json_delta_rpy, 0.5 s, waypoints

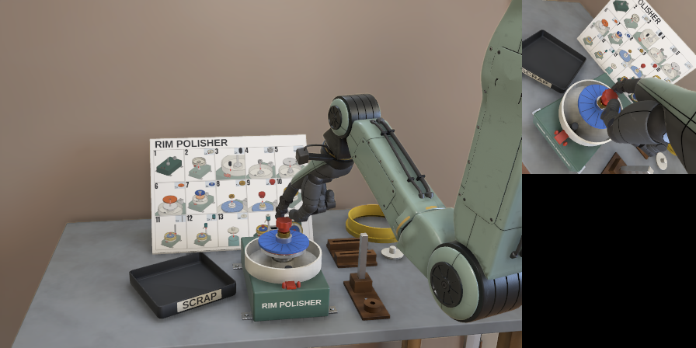R 534 -52 170, -15 2 -99, 98 -13 -15, 0, tips 41 93 113, 43 154 133, 7 48 77, -14 45 71. Base. Camera -258 573 643, 79 -51 -34, -54 -84 1

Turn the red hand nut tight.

{"arm": {"position": {"x": -12.0, "y": 21.8, "z": 1.9}, "rotation": {"roll": 0.0, "pitch": -1.1, "yaw": -2.6}, "thumb": {"thumb_x": 0.8, "thumb_y": -0.2, "thumb_z": 0.4}, "index": {"index_x": -13.0, "index_y": -26.0, "index_z": 13.3}, "middle": {"middle_x": 0.0, "middle_y": 0.0, "middle_z": -0.1}, "ring": {"ring_x": 0.0, "ring_y": 0.0, "ring_z": -0.1}}, "base": {"forward": -0.9, "left": 0.0, "turn_left": -0.1}}
